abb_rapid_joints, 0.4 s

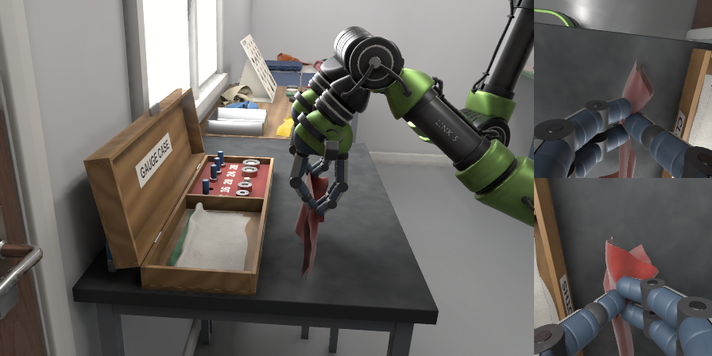R joints -20 9 119 -12 -90 -164, 514 -85 147, -2 0 -100, -100 0 2, 0, tips 0 -7 146, 12 4 146, -12 5 147. L joints -21 8 119 -13 -90 -163, 511 85 147, -1 0 -100, 100 1 -1, 0, tips 0 10 147, 12 -2 147, -12 -2 147. Torso joints 678. Base. Camera 570 792 464, 4 -93 -36, -100 -5 3
T_ROB_R: MoveAbsJ [-20.3,8.7,118.5,-12.4,-90.1,-164.0], vmax, fine, tool0;
T_ROB_R: g_MoveTo 0.0;
T_ROB_R: Set_thumb [0.0,-7.0,146.3];
T_ROB_R: Set_index [11.5,3.9,146.1];
T_ROB_R: Set_middle [-11.5,4.9,147.1];
T_ROB_L: MoveAbsJ [-20.8,8.2,119.2,-13.3,-90.0,-163.5], vmax, fine, tool0;
T_ROB_L: g_MoveTo 0.0;
T_ROB_L: Set_thumb [0.0,9.8,146.9];
T_ROB_L: Set_index [11.5,-2.2,147.4];
T_ROB_L: Set_middle [-11.5,-2.1,147.4];
Set_torso [678.3];
Set_base [0.0,0.0,0.0];

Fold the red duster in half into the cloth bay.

T_ROB_R: MoveAbsJ [-18.0,10.4,112.7,-11.6,-85.3,-164.6], vmax, fine, tool0;
T_ROB_R: Set_thumb [0.0,3.5,141.8];
T_ROB_R: Set_index [11.5,-1.6,143.8];
T_ROB_R: Set_middle [-11.5,-4.1,143.1];
T_ROB_L: MoveAbsJ [-20.3,10.7,112.3,-12.6,-85.1,-163.5], vmax, fine, tool0;
T_ROB_L: Set_thumb [0.0,-2.8,141.7];
T_ROB_L: Set_index [11.5,6.4,143.5];
T_ROB_L: Set_middle [-11.5,6.9,143.5];
Set_base [0.0,-0.1,0.0];
